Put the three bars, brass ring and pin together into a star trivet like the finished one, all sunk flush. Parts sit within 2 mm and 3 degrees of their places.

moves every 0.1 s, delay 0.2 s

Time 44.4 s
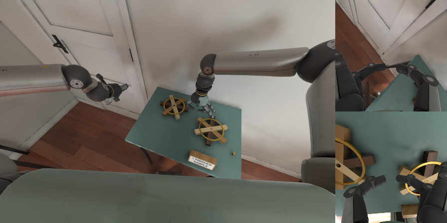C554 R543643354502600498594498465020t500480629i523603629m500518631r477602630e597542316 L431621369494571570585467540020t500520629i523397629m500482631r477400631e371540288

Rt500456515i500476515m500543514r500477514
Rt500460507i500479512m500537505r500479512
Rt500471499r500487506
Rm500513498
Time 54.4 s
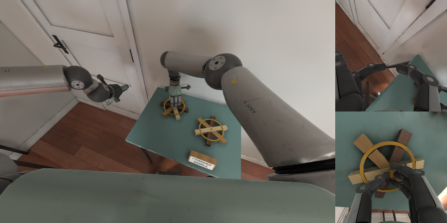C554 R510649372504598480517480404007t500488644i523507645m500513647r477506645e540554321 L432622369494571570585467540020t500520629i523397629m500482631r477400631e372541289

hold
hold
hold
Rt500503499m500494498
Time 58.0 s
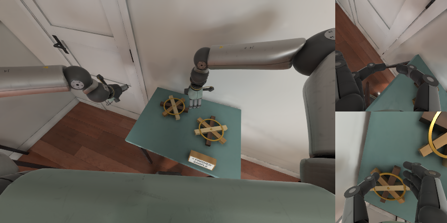C554 R540635366506597522512521403056t500463645i523536647m500536647r477536647e595537315 L432622369494571570586467540020t500520629i523397629m500482631r477400631e371541288

R555482484522502498500
R550484486521502499500
R542487489518502499500
R530491492512502499500
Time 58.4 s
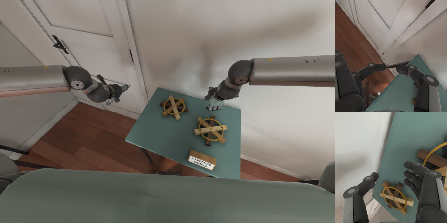C554 R565627361508584554510553416059t500461645i523537647m500537647r477538647e622536297 L431622369494571570586467540020t500520629i523397629m500482631r477400631e371541289

R519494495508501499500
R508497498
hold
R499499499
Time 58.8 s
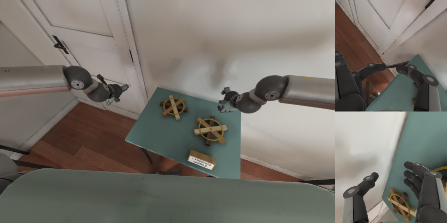C554 R579622358510571569509569428059t500461645i523538647m500537647r477538647e636542279 L431622369494571570586467540020t500520629i523397629m500482631r477400631e371541289

hold
hold
hold
hold
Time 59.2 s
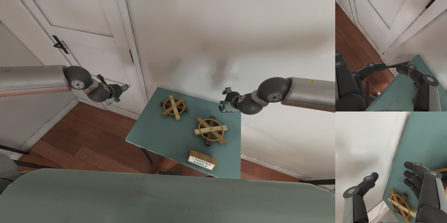C554 R579622358510571570509569428059t500461645i523538647m500537647r477538647e637543278 L431622369494571570586467540020t500520629i523397629m500482631r477400631e371541289

hold
hold
hold
hold
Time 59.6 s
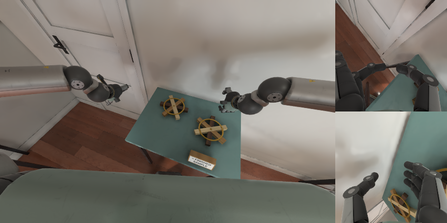C554 R579622358510571570509569428059t500461645i523538647m500537647r477538647e637543278 L431622369494571570586467540020t500520629i523397629m500482631r477400631e371541289

hold
hold
hold
hold
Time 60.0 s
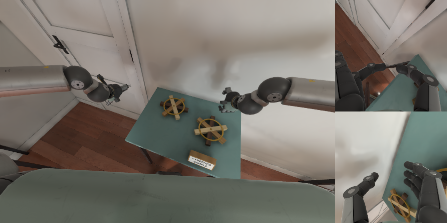C554 R579622358510571570509569428059t500461645i523538647m500537647r477538647e637543278 L431622369494571570586467540020t500520629i523397629m500482631r477400631e371541289

done
